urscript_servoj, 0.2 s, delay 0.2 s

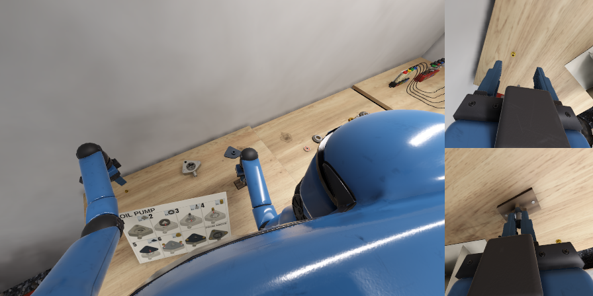R joints 19 -5 102 0 -96 -1, 387 -321 68, 1 0 -100, -31 -95 0, 12. L joints 3 35 61 0 -96 -76, 640 245 158, 0 0 -100, -96 -29 0, 62. Torso joints 845. Base. Head -28 55. Camera 94 -34 910, 51 -27 -82, -47 -88 0
servoj([0.3299, -0.0939, 1.7722, -0.0013, -1.6713, -0.0152]) # right
rq_move(222) # right
servoj([0.0529, 0.6155, 1.0636, -0.0013, -1.6742, -1.3340]) # left
rq_move(87) # left
set_torso([0.845])
set_base([0.000, 0.000, 0.0000])
set_head([-0.4879, 0.9586])

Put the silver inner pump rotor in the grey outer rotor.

servoj([0.2155, -0.0064, 1.9174, -0.0007, -1.9113, -0.0584]) # right
rq_move(255) # right
servoj([0.0532, 0.6182, 1.0574, -0.0011, -1.6713, -1.3343]) # left
set_base([0.000, 0.000, 0.0006])
set_head([-0.4856, 0.9586])
